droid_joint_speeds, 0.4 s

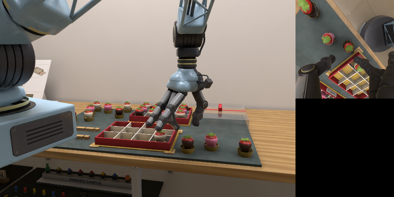R joints 79 57 74 124 -67 60 -121, 541 -216 100, -1 0 -100, -90 44 1, 55, tips 0 -41 176, 30 124 157, 0 38 179, -30 120 161. Torso joints 549. Camera -206 -567 353, 81 54 -21, 55 -83 -2

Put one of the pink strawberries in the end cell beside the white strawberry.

[0.01, 0.15, -0.09, -0.36, 0.04, 0.14, -0.37, 0.64, 0.000, 0.000, 0.000, 0.000, 0.000, 0.000, 0.000, 0.000, 0.000, 0.000, 0.002, 0.000, -0.001]
